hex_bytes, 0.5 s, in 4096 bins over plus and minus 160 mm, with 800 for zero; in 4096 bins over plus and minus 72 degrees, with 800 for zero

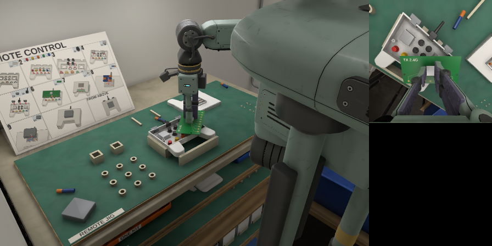R 10 463 777, 1 100 0, 17 0 99, 17. Base. Camera 551, -1 53 85, 100 1 0

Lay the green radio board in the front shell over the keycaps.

9776B380B8067FCBAEE88800800800
